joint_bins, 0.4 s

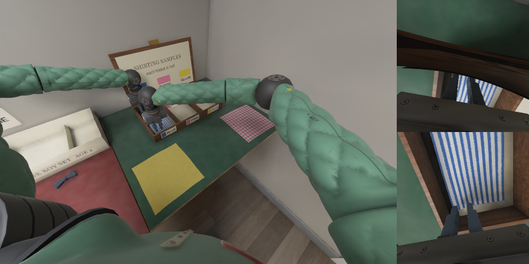R joints 85 -8 -100 85 -95 80 -137, 614 365 871, -1 0 -100, 77 -64 0, 18. L joints 98 67 -117 99 90 -70 82, 747 526 871, 0 0 -100, 77 -63 0, 18. Torso joints 686. Base. Head 13 48. Camera 142 27 1443, 65 15 -75, 23 -97 0

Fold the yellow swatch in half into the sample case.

139 130 137 137 136 137 132 41 138 134 136 136 132 108 130 41 127 128 128 128 128 128
